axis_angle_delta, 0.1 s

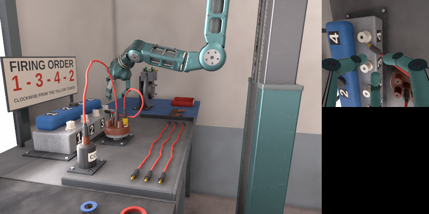R 481 -86 963, 37 -19 -91, -74 53 -41, 34, tips 0 -25 152, 22 12 152, -22 13 152. Base. Camera 98 814 1130, 19 -96 -22, -98 -19 2

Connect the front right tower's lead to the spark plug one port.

position: -0.7 0.6 -1.3; rotation: -0.48 -0.37 0.79 8.8; gripper: 3.3; thumb: 0.0 0.0 0.0; index: 0.0 0.0 0.0; middle: 0.0 0.0 0.0
base: 0.0 0.0 0.0
